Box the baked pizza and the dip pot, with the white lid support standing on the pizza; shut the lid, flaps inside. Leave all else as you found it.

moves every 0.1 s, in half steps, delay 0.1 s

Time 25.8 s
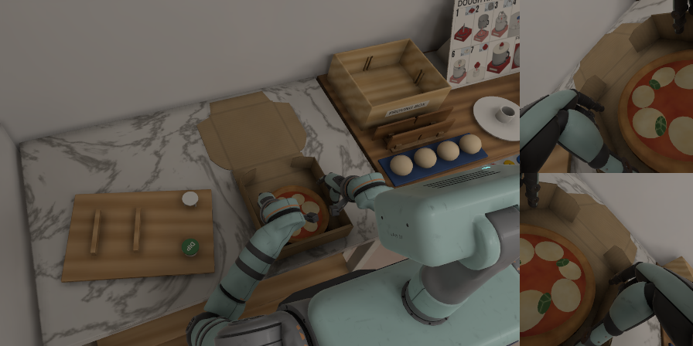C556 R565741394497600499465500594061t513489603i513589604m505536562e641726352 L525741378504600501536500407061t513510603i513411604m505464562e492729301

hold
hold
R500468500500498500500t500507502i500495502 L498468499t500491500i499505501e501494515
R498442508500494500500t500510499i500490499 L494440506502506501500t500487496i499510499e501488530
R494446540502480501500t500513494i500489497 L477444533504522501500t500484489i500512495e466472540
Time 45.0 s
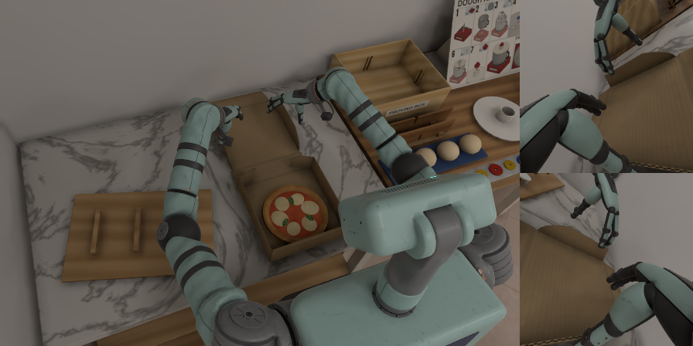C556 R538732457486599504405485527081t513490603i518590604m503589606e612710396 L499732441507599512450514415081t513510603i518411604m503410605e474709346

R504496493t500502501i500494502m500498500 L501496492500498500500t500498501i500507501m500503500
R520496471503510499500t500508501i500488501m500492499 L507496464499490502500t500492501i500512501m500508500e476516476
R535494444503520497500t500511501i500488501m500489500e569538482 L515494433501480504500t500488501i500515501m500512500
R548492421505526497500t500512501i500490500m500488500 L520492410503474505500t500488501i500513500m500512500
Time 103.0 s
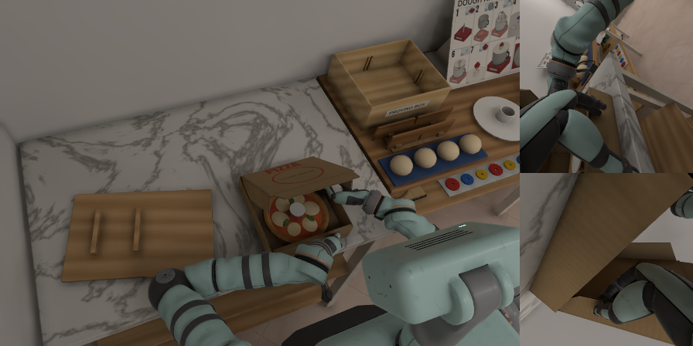C556 R566730403463510592407500463000t511534604i516544604m502544605e662742333 L558742354490597524425509435081t513510603i518411604m503410606e472714318

hold
hold
Rt506527486m500492496
hold
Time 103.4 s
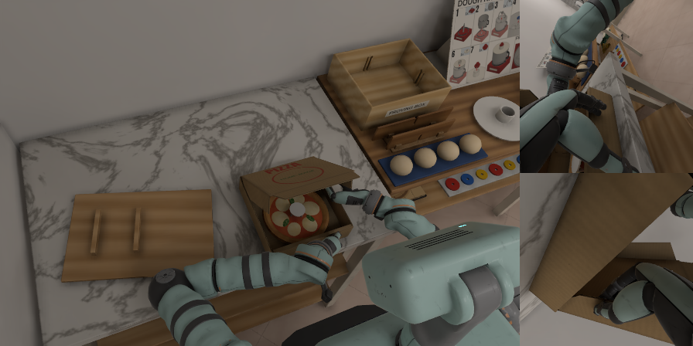C556 R566730403463510592407500463000t512535604i516544604m503545605e662742333 L558742354490597524425509435081t513510603i518411604m503410605e472714318

hold
Rm502494498
hold
hold
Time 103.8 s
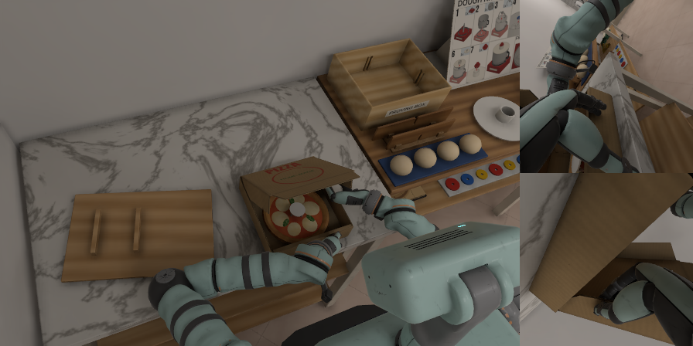C556 R566730403463510592407500463000t512535604i516544604m503545605e662742333 L558742354490597524425509435081t513510603i518411604m503410605e472714318

Rm501492496
Rm500491495
hold
hold
Rm501493497
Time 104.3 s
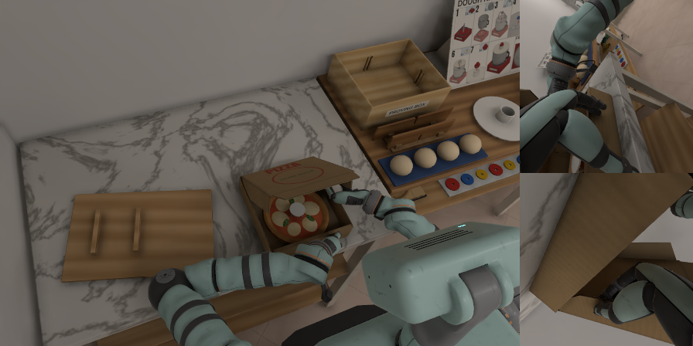C556 R566730403463510592407500463000t512535604i516544604m503545605e662742333 L558742354490597524425509435081t513510603i518411604m503410605e472714318

hold
hold
hold
hold
Rt505527486m501492496
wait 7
Rm501491495
hold
hold
Rm500490495 L503484491
L510464476
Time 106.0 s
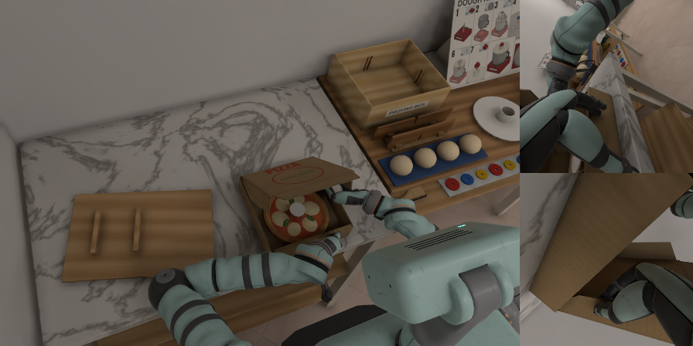C556 R566730403463510592407500463000t512535604i516544604m505544605e662742333 L558741353490597524425509435081t513510603i518411604m503409605e473714319

Rm499489494 L511442474m500500501
L506422483m501501500
Rm500490495 L501406492m501502500
Rm502494498 L499398497
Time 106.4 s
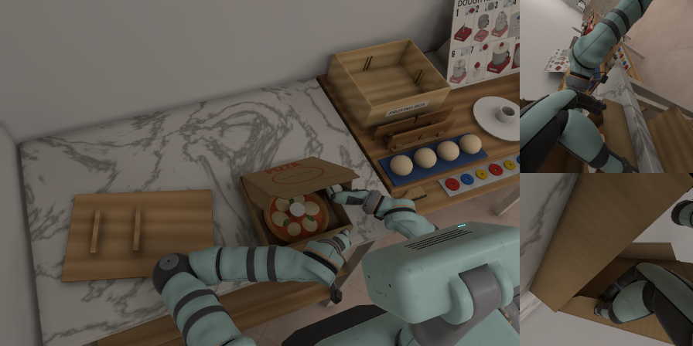C556 R566730403463510592407500463000t511535604i516544604m502544605e662742333 L560725350490596524425509435081t513510603i518411604m503410605e475703326

L500394500
Rm501492496 L500394500
L497394503499498497500e499412515
L493396508499496497500e498418506
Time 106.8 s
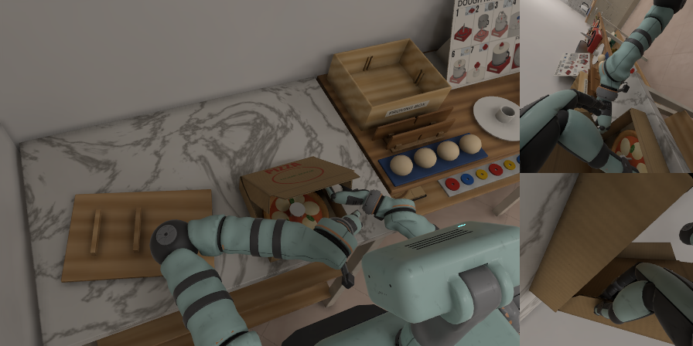C556 R566730403463510592407500463000t511535604i516544604m503545605e662742333 L560702351491597524425509434081t513510603i518411604m503411605e475681332

L485418526498482493500e492438497
L471450554497460484500e487468489
L461474571497448478500e481492487
L457488576497444478500e484502490
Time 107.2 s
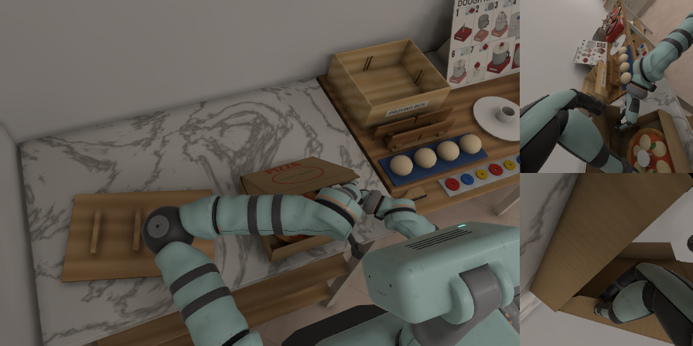C556 R566730403463510592407500463000t511535604i516544604m503545605e662742333 L554690361495598519446514417081t513510603i518411604m503411605e472672330

L457496576497442478500e489504494
L457496576497442478500e495502496
L460500569498448480500
L467504554499454483500
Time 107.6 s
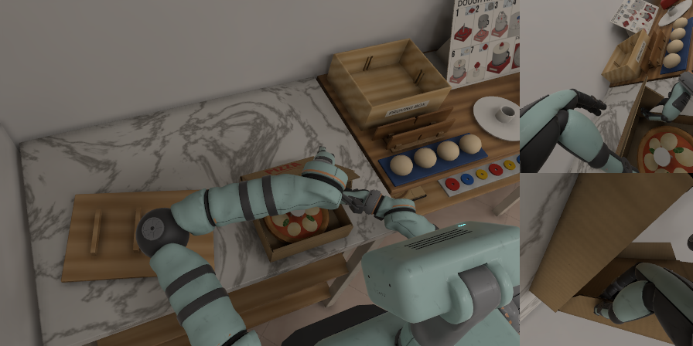C556 R566730403463510592407500463000t511535604i516544604m503545605e662741332 L546689378504599516487516402081t513511603i518411604m503411605e471671330

L480514529500468487500
L495522502500486494500
Rt505526486m501491495 L503520491
R501498496 Lt499496501
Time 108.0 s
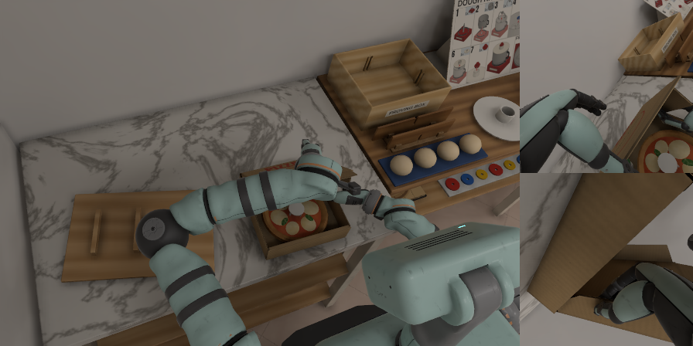C556 R566730403463510592407500463000t511535604i516544604m503545605e662741333 L544692380508598516503516401081t513513602i518411604m503411605e471672329

L503506499t499495502
Lt500495502
Lt500494502
Rt504525488 Lt501491503
